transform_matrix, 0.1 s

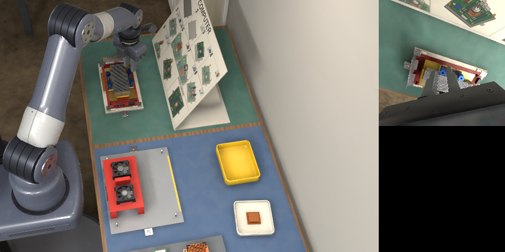R 384 425 891, -1 0 -100, 58 -81 0, 22. Base. Camera 236 -845 2269, 17 57 -80, 98 -21 6
matrix: 0.812 0.584 -0.009 0.384 0.584 -0.812 -0.003 0.425 -0.009 -0.003 -1.000 0.891; gripper: 0.022
base: 0.000 0.000 0.000

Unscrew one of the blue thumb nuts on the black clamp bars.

matrix: 0.812 0.584 0.000 0.384 0.584 -0.812 -0.003 0.425 -0.002 0.002 -1.000 0.879
